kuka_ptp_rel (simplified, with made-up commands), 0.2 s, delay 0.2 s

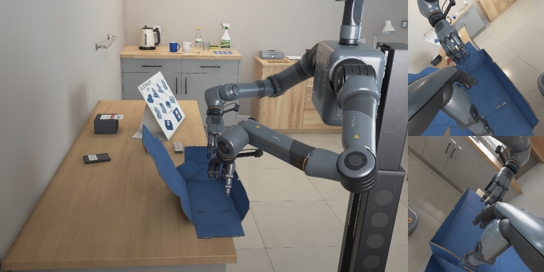R joints 34 46 -47 114 80 -66 -44, 471 -37 935, 5 4 -100, -14 99 3, 66, tips 17 7 125, 27 87 125, 6 91 124, -17 95 121. L joints -1 55 -18 127 73 -63 -39, 432 189 916, 5 -3 -100, -28 96 -4, 94, tips 17 9 123, 28 -100 125, 6 -103 125, -18 -102 121. Torso joints 737. Base. Camera 384 1426 1519, 9 -94 -34, -99 -10 3

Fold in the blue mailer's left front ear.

R: PTP_REL {A1 0.31, A2 -4.55, A3 -2.94, A4 -6.79, A5 -1.98, A6 2.79, A7 -2.63}
R: GRIP(77.7)
L: PTP_REL {A1 -10.94, A2 0.10, A3 7.84, A4 1.07, A5 3.76, A6 2.24, A7 -7.21}
